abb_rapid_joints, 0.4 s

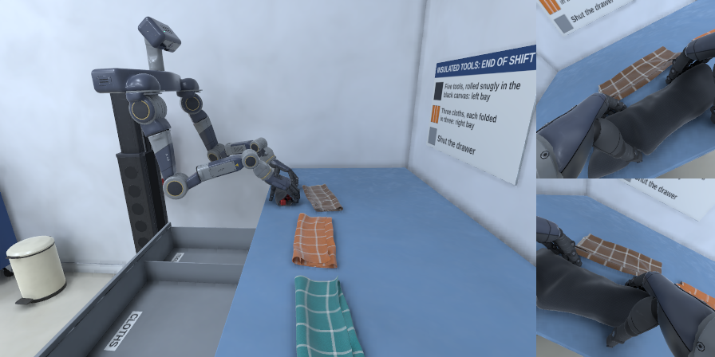R joints 0 17 -13 86 8 -61 17, 557 -80 838, 5 26 -96, 100 0 6, 96, tips 15 -9 124, 21 102 125, 4 103 125, -13 103 122, -28 100 104. L joints 28 25 -56 86 12 -58 35, 552 62 838, 5 -26 -96, -100 0 -5, 84, tips 14 1 126, 21 -99 126, 4 -98 126, -13 -99 122, -28 -97 106. Torso joints 612. Base. Camera 631 -1213 1282, -12 95 -30, 99 11 -4
T_ROB_R: MoveAbsJ [0.3,17.4,-12.9,86.2,8.0,-60.7,16.9], vmax, fine, tool0;
T_ROB_R: g_MoveTo 96.0;
T_ROB_R: Set_thumb [15.4,-8.9,124.1];
T_ROB_R: Set_index [21.1,102.1,125.5];
T_ROB_R: Set_middle [3.8,102.6,125.2];
T_ROB_R: Set_ring [-12.8,102.8,121.8];
T_ROB_R: Set_little [-27.9,100.4,104.5];
T_ROB_L: MoveAbsJ [28.2,24.9,-56.1,86.5,12.1,-58.5,35.4], vmax, fine, tool0;
T_ROB_L: g_MoveTo 84.4;
T_ROB_L: Set_thumb [14.2,0.8,125.8];
T_ROB_L: Set_index [20.9,-98.8,126.4];
T_ROB_L: Set_middle [4.1,-98.4,125.7];
T_ROB_L: Set_ring [-12.6,-98.6,121.6];
T_ROB_L: Set_little [-28.0,-96.9,105.7];
Set_torso [612.5];
Set_base [0.0,0.0,0.0];

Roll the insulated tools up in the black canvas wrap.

T_ROB_R: MoveAbsJ [0.3,17.8,-12.9,86.1,8.0,-61.0,16.9], vmax, fine, tool0;
T_ROB_R: g_MoveTo 95.9;
T_ROB_R: Set_thumb [15.5,-8.9,124.3];
T_ROB_R: Set_index [21.1,103.1,125.5];
T_ROB_R: Set_middle [3.8,102.0,125.2];
T_ROB_R: Set_ring [-12.8,103.8,121.8];
T_ROB_R: Set_little [-27.9,102.4,103.5];
T_ROB_L: MoveAbsJ [28.1,24.9,-56.1,86.4,12.0,-58.5,35.6], vmax, fine, tool0;
T_ROB_L: g_MoveTo 69.8;
T_ROB_L: Set_thumb [15.2,-7.2,126.8];
T_ROB_L: Set_index [20.8,-94.4,127.5];
T_ROB_L: Set_middle [4.1,-96.7,126.1];
T_ROB_L: Set_ring [-12.7,-96.4,121.9];
T_ROB_L: Set_little [-27.0,-94.9,106.7];
Set_base [-0.1,-0.1,0.0];
